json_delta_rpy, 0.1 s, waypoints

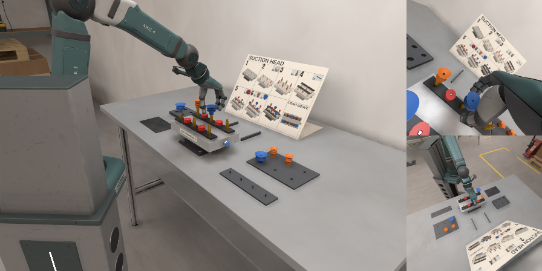R 383 -368 138, 0 0 -100, 64 -77 0, 52, tips 15 14 125, 24 80 125, 7 81 126. Base. Camera -639 -385 511, 90 4 -43, 4 -100 -1

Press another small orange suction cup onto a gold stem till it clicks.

{"arm": {"position": {"x": 0.0, "y": 0.1, "z": -0.1}, "grip": 0.56, "thumb": {"thumb_x": 0.1, "thumb_y": -0.5, "thumb_z": 0.0}, "index": {"index_x": 0.0, "index_y": 1.2, "index_z": -0.1}, "middle": {"middle_x": -0.1, "middle_y": 1.4, "middle_z": -0.1}}}
